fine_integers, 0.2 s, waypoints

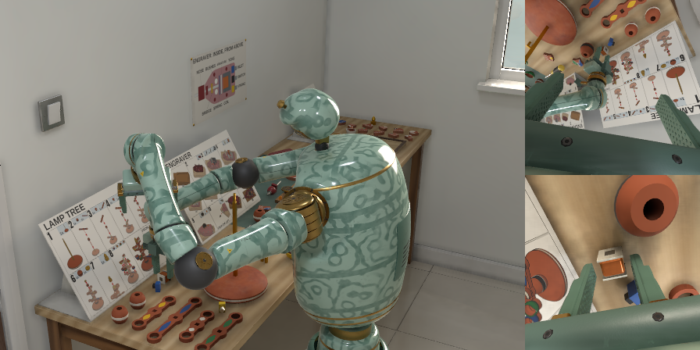R 562 76 34, 0 0 -100, -98 21 0, 42. L 456 320 375, 24 -43 -87, 87 49 -1, 110. Base. Camera -324 1668 1079, 31 -87 -38, -94 -34 1
56243,7596,3395,19696,-24456,-64,4192,45600,31950,37497,13431,23168,-3651,11000,0,0,0

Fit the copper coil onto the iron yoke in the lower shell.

56190,7600,3419,19702,-24456,-66,3892,45492,31925,37535,13335,23262,-3627,11000,10,48,-1
